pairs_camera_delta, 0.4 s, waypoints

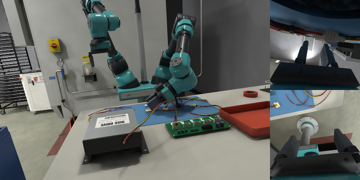R -159 -134 800, 11 96 26, -99 13 -8, 94. L 69 61 723, -80 58 14, 2 26 -96, 36. Camera 1142, -11 -96 -26

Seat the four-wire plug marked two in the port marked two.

L: position x=+0 y=+15 z=+4 rotation rx=-0.1 ry=-1.0 rz=-0.2 grip=-7
